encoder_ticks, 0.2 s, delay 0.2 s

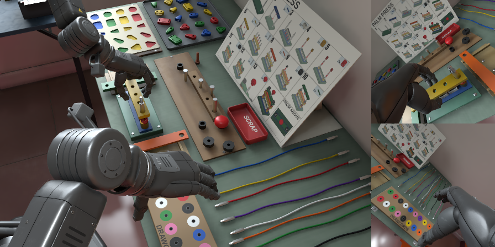R joints 126 73 -94 128 -96 74 -137, 438 -256 246, 0 0 -100, 97 25 0, 96, tips 15 -12 123, 21 106 124, 4 106 125, -13 107 122, -28 104 102. L joints 121 49 -124 134 47 -68 101, 446 174 85, 1 -2 -100, -100 -7 0, 36, tips 15 -21 125, 24 -72 126, 6 -72 125, -10 -41 61, -21 -40 55. Torso joints 176. Camera 377 -574 784, 18 64 -74, 96 -28 -1
3482,2882,977,3508,956,2891,492,96,15,-12,123,21,106,124,4,106,125,-13,107,122,-28,104,102,3420,2607,634,3570,2581,1270,3197,36,15,-21,125,24,-72,126,6,-72,125,-10,-41,61,-21,-40,55,176

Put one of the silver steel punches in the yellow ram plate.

3482,2882,977,3507,956,2892,492,96,15,-12,123,21,106,124,4,106,125,-13,107,122,-28,104,102,3472,2611,670,3536,2678,1279,3121,36,15,-21,125,24,-73,126,6,-72,125,-10,-40,66,-21,-40,59,176
